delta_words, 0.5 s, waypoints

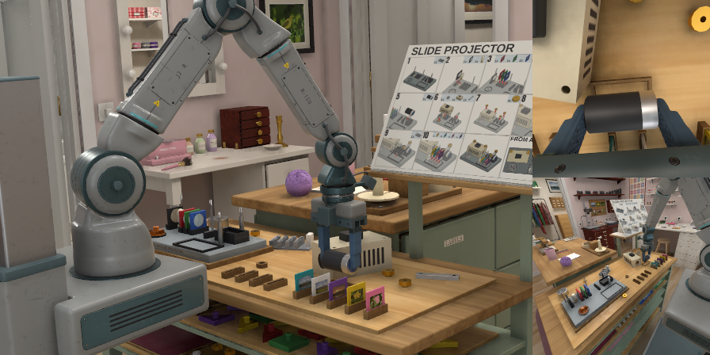R 127 435 1540, 0 100 0, 68 0 -73, 69. Base. Camera 505, -1 17 99, 100 5 0

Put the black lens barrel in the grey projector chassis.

R left 35 up 84 away 47 close 10 B500500500
